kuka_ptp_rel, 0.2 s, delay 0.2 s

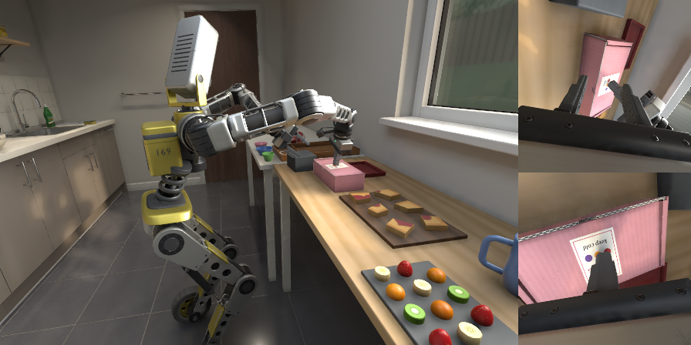R joints 107 25 -122 61 -51 65 40, 590 -149 83, 8 29 -95, 25 92 31, 0. L joints 111 11 -109 111 -129 68 9, 484 -55 138, 74 -21 -64, 62 -17 77, 50. Torso joints 312. Base. Camera -97 -961 405, 36 87 -33, 92 -40 -5

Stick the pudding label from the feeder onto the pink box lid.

R: PTP_REL {A1 0.92, A2 1.42, A3 -0.89, A4 4.98, A5 -1.09, A6 -2.45, A7 2.56}
L: PTP_REL {A1 -0.04, A2 0.00, A3 -0.02, A4 -0.15, A5 0.06, A6 -0.12, A7 -0.12}
